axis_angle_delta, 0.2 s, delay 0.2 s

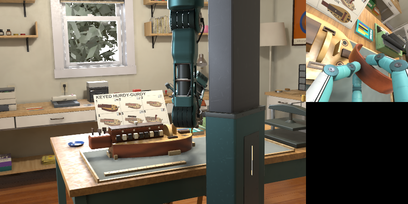R 329 -327 223, 48 -67 -57, -68 -69 24, 20, tips 0 -1 150, 24 14 152, -22 13 152. Base. Camera -636 1054 503, 63 -76 -14, -77 -64 -3

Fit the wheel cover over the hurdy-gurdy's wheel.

position: 3.3 0.1 0.9; rotation: 0.69 -0.56 -0.46 36.8; gripper: 0.5; thumb: 0.0 0.0 0.0; index: -2.0 -0.6 -0.9; middle: 2.0 -0.6 -0.9
base: 0.0 0.0 0.0
